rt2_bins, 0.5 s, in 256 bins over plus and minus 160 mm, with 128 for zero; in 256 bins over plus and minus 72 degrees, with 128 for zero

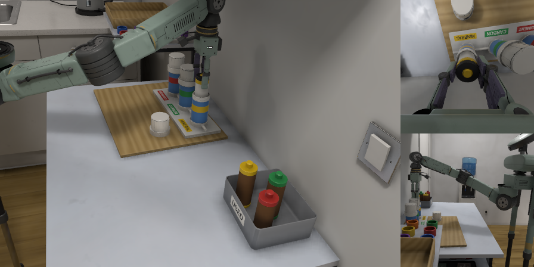R 821 -71 187, 0 0 -100, 5 100 0, 42. Base. Camera 432 -1060 652, 32 79 -53, 94 -33 8

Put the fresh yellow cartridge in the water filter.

0 128 128 109 128 128 128 188 128 128 128
